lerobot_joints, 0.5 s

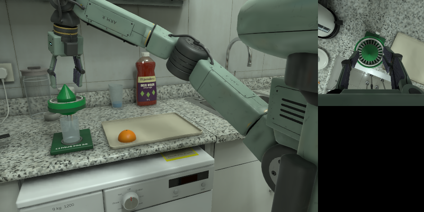R joints -16 120 -80 52 -84 102 44, 694 458 1124, 27 14 -95, 45 -89 0, 63. Torso joints 593. Base. Camera -61 359 1241, 93 -25 -28, -27 -96 -1
{"j1.pos": -16.2, "j2.pos": 119.7, "j3.pos": -79.9, "j4.pos": 52.2, "j5.pos": -84.3, "j6.pos": 102.4, "j7.pos": 44.1, "grip.pos": 52, "t1.pos": 592.7, "forward.pos": 0.0, "left.pos": 0.0, "turn_left.pos": 0.0}

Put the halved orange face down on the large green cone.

{"j1.pos": 6.4, "j2.pos": 116.2, "j3.pos": -69.0, "j4.pos": 79.3, "j5.pos": -80.5, "j6.pos": 101.0, "j7.pos": 46.9, "grip.pos": 68, "t1.pos": 593.0, "forward.pos": -0.2, "left.pos": 0.0, "turn_left.pos": 0.0}
